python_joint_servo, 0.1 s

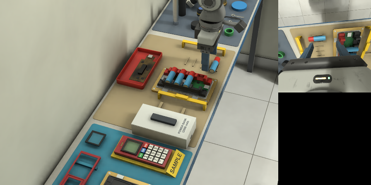R joints 5 22 106 1 52 -1, 558 -45 53, -1 1 -100, 9 100 1, 75. Torso joints 353. Camera 387 948 896, 28 -66 -70, -95 -32 -7
arm.servo_j([0.094, 0.393, 1.847, 0.011, 0.910, -0.015])
arm.gripper.move(0.075)
torso.move(0.353)

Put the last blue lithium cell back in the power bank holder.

arm.servo_j([0.142, 0.397, 1.891, 0.002, 0.864, -0.061])
